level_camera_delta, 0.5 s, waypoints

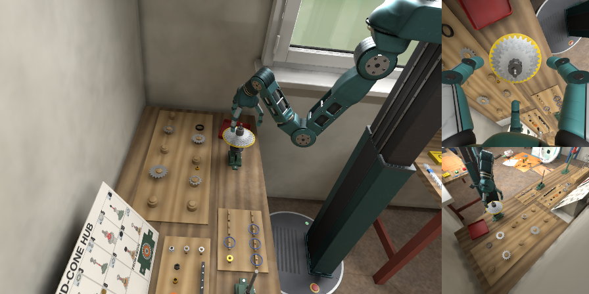R 162 687 954, -1 100 0, 44 0 -90, 121, tips 0 -69 152, 59 34 152, -59 34 153. Base. Camera 914, 7 66 75, 99 -11 0

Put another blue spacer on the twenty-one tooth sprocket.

R506478461500456499465t500513500i481489500m519489500 B500500500
